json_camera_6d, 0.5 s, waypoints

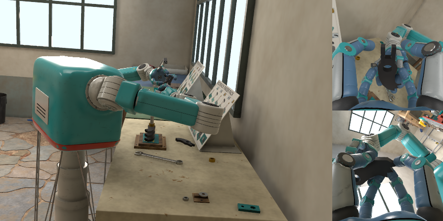R -32 -80 1653, -53 -24 81, -77 -27 -58, 27, tips 0 -34 123, 22 0 122, 0 7 122, -15 0 123. L 9 -135 1679, 53 26 -81, -13 -92 -38, 61, tips 0 36 123, 35 0 123, 0 -38 123, -37 0 123. Base. Camera 549, 8 -97 -23
{"right": {"position": [-0.032, -0.080, 1.653], "rotation": [-0.360, 0.932, 0.047, -0.771, -0.268, -0.578], "gripper": 0.027, "thumb": [0.000, -0.034, 0.123], "index": [0.022, 0.000, 0.122], "middle": [0.000, 0.007, 0.122], "ring": [-0.015, 0.000, 0.123]}, "left": {"position": [0.009, -0.135, 1.679], "rotation": [0.837, -0.304, 0.455, -0.127, -0.917, -0.378], "gripper": 0.061, "thumb": [0.000, 0.036, 0.123], "index": [0.035, 0.000, 0.123], "middle": [0.000, -0.038, 0.123], "ring": [-0.037, 0.000, 0.123]}, "base": [0.000, 0.000, 0.000]}

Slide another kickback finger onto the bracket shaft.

{"right": {"position": [-0.026, -0.077, 1.642], "rotation": [-0.358, 0.932, 0.049, -0.772, -0.266, -0.578], "gripper": 0.013, "thumb": [0.000, -0.011, 0.114], "index": [-0.006, -0.002, 0.105], "middle": [0.000, -0.016, 0.105], "ring": [0.015, -0.002, 0.102]}, "left": {"position": [0.001, -0.138, 1.690], "rotation": [0.839, -0.302, 0.453, -0.122, -0.915, -0.384], "gripper": 0.058, "thumb": [0.000, 0.036, 0.123], "index": [0.036, 0.000, 0.123], "middle": [0.000, -0.035, 0.123], "ring": [-0.035, 0.000, 0.123]}, "base": [-0.001, 0.000, 0.000]}
